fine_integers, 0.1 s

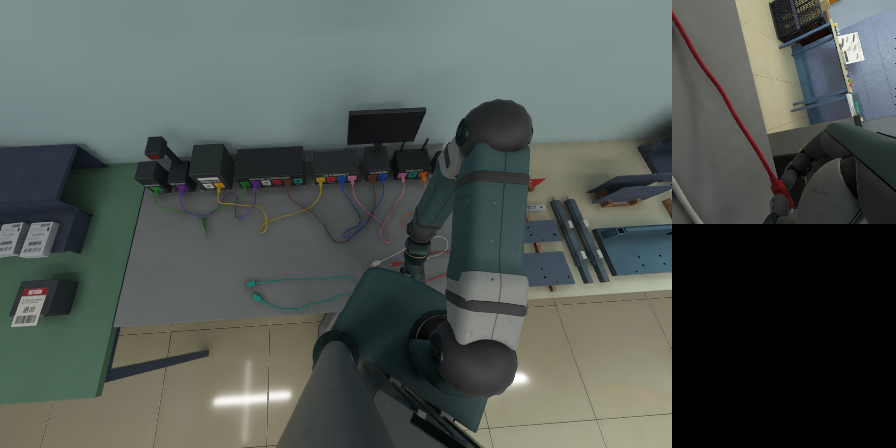R 194 75 36, -36 25 -90, -56 -83 0, 2, tips 18 34 106, 19 57 108, 6 45 63. Base. Head 31 69. Camera -12 202 903, 31 19 -93, 52 -85 0
19435,7473,3614,-28079,8653,6500,203,1785,3388,10634,1883,5650,10811,639,4533,6269,0,0,0,5465,11997

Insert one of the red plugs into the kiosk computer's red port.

19660,7503,3806,-28088,8649,6501,0,1805,3670,10435,1952,5226,10610,641,4536,6259,11,0,-3,5456,11997
